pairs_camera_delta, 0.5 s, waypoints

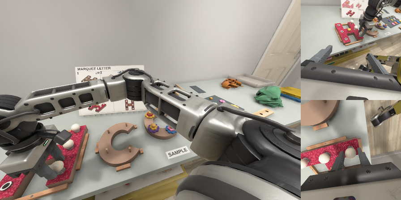R -291 204 308, 1 85 52, 25 51 -82, 41. L -449 206 14, 23 6 97, 96 14 -24, 110. Base. Head -44 32. Camera 404, 0 -85 -52

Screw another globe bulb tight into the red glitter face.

R: position x=+0 y=+0 z=+0 rotation rx=+0.0 ry=-5.6 rz=-3.2 grip=-12 | base forward=+0 left=+0 turn_left=+0.0 | head pan=-0.1 tilt=+0.0
